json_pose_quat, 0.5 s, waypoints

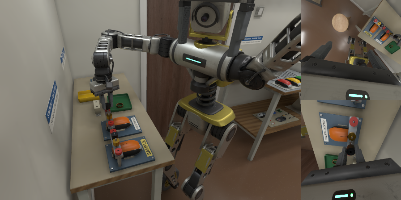R 419 -202 130, 0 0 -100, 100 1 0, 24. L 382 223 475, 0 0 -100, 0 -100 0, 110. Base. Camera 698 435 555, -55 -66 -51, -78 63 1
{"right": {"position": [0.419, -0.202, 0.130], "rotation": [0.001, -0.704, -0.710, 0.001], "gripper": 0.024}, "left": {"position": [0.382, 0.223, 0.475], "rotation": [0.000, 1.000, 0.001, 0.000], "gripper": 0.110}, "base": [0.000, 0.000, 0.000]}

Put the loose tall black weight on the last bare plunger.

{"right": {"position": [0.419, -0.202, 0.118], "gripper": 0.018}, "left": {"position": [0.381, 0.223, 0.475]}}
